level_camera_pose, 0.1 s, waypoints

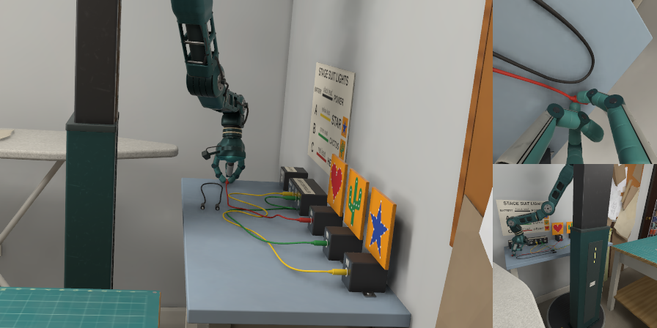R -24 477 1961, -4 93 35, -10 -36 93, 19, tips 0 29 104, 11 6 150, -10 6 149. Base. Camera 491, 2 21 98, 100 -7 0
R494619740496593535490464593019t500500500i500500500m500500500 B500500500

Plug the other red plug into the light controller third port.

R495613737496593536490464593004i485491489m515491489
